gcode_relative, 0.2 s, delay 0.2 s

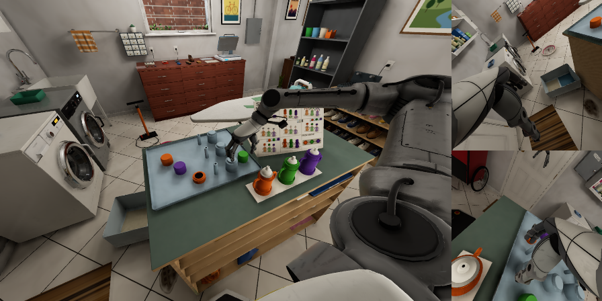R 513 -313 163, 0 0 -100, 14 99 0, 79, tips 11 4 134, 26 99 136, 7 98 135, -11 43 71. L 425 524 251, 0 0 -100, -100 0 0, 104, tips 9 10 133, 25 -112 135, 6 -113 135, -11 -113 131. Base. Head -27 40. Camera 129 -38 579, 68 -35 -65, -45 -89 0

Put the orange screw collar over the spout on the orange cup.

T1 G91 G1 X21.0 Y40.6 Z-10.4 A0.1 B-0.4 C7.1 S79.0
T2 G91 G1 X-0.1 Y0.4 Z-0.2
